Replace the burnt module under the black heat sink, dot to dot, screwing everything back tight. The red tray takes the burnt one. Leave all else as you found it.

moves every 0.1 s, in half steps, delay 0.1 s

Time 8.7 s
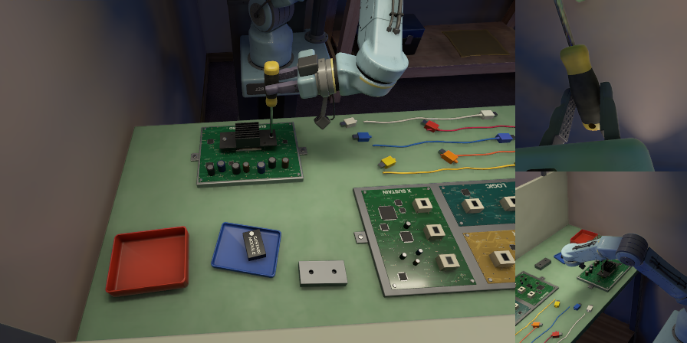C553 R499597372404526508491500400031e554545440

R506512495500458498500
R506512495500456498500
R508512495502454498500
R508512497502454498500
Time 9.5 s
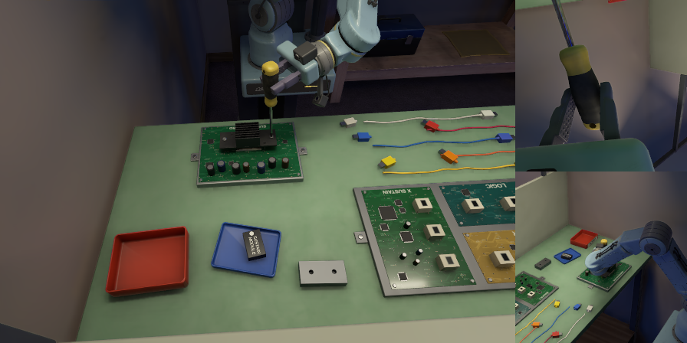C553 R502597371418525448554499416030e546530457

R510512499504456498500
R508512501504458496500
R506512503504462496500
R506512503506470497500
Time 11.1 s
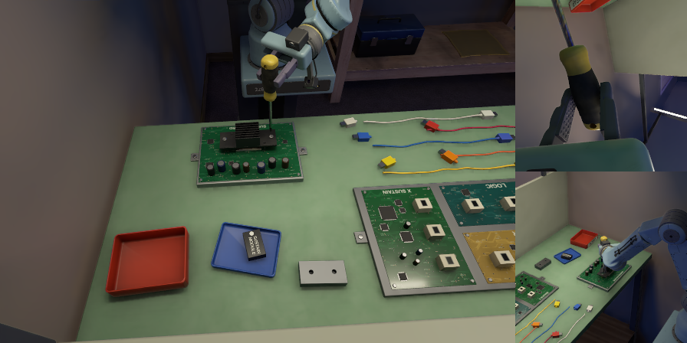C553 R502592371440528425578500437030e533521468

R462462497498540502500
R447476497500548502500
R436488498500554500500
R430496498500556500500
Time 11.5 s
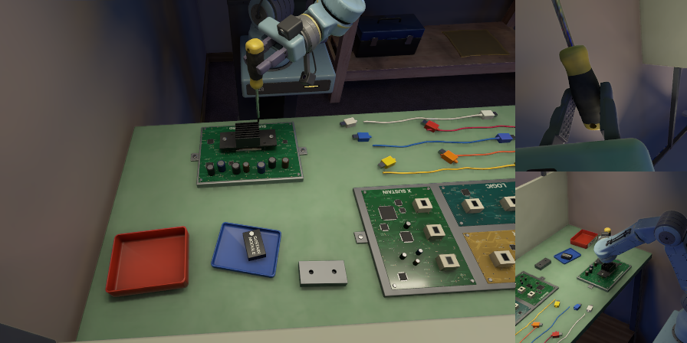C553 R493585371419526447555500416030e535522466

R428500498500558502500
R432504498500558502500
R442512499498554502500
R454522500498548502500
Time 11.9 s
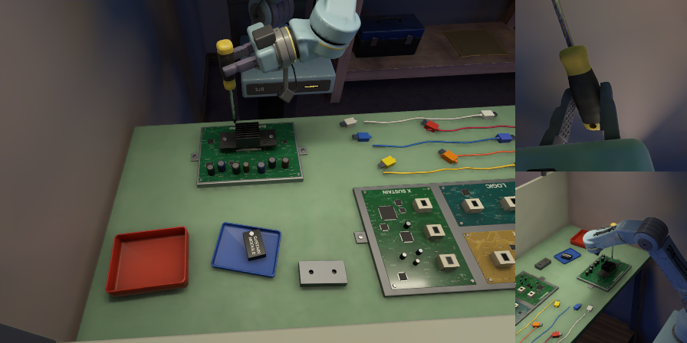C553 R478585371404525486515500401030e541531451

R468532501500540502500
R480536502500532500500
R488528503500524500500
R492518503500514500500
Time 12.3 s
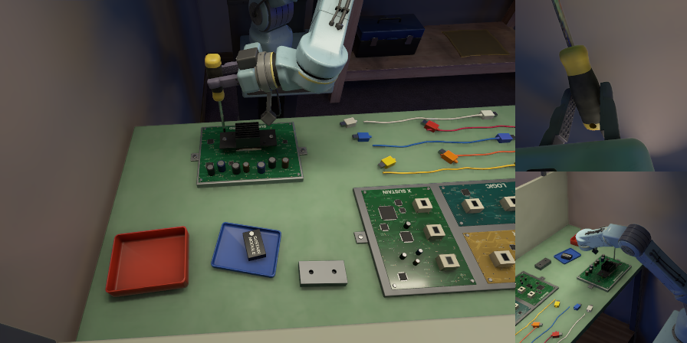C553 R472592371404524513486500401030e543542436

R496508500500506500500
hold
hold
hold
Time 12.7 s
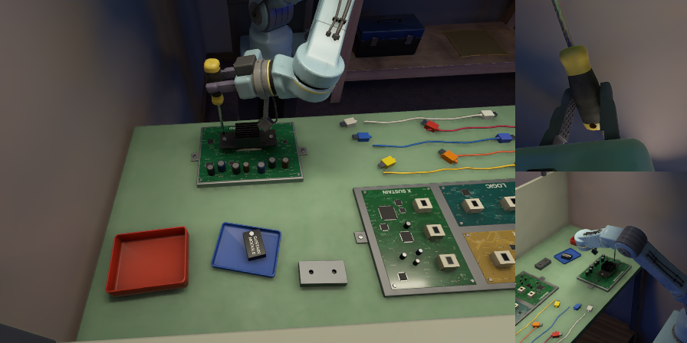C553 R471594371405524518482500402030e543545432

R500502500
R500506500
R500508500498500500500
R500510502
R500512502
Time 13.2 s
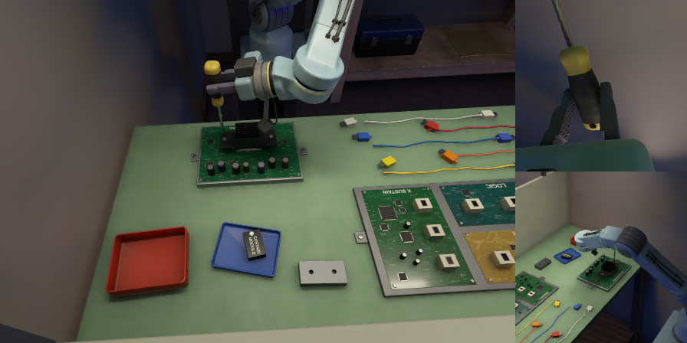C553 R471595371405524518482499402030e543545432

R500512500
R500510498500496498500
R502510500500490498500
R504510498500478500500
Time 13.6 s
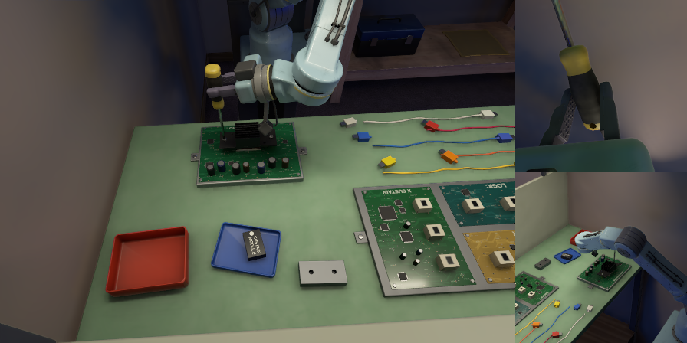C553 R471597371404525515484499401030e543545432

R506510495502466500500
R504510496502458498500
R506510495502454498500
R508510495502452498500
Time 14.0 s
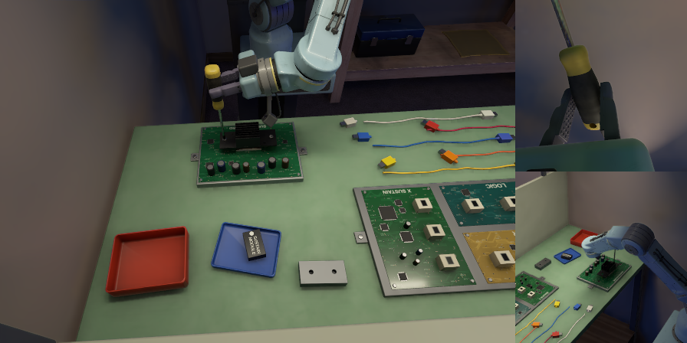C553 R472597371403524490510499400030e543539439

R510510497502450498500
R508510497502452498500
R510510497504450498500
R510510499504452496500
